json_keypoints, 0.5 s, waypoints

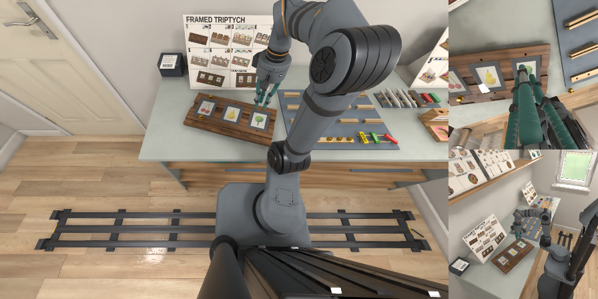R 478 27 91, 1 1 -100, 36 -93 -1, 26. Base. Camera 4 170 564, 46 1 -89, 3 -100 0
{"arm": {"points": [477.0, 26.0, 211.0, 470.3, 48.7, 91.2, 486.6, 6.2, 90.9]}, "base": [0.0, 0.0, 0.000]}

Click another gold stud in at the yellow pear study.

{"arm": {"points": [402.1, -146.3, 210.2, 391.2, -126.2, 90.3, 413.2, -166.1, 90.2]}, "base": [0.0, 0.2, 0.000]}
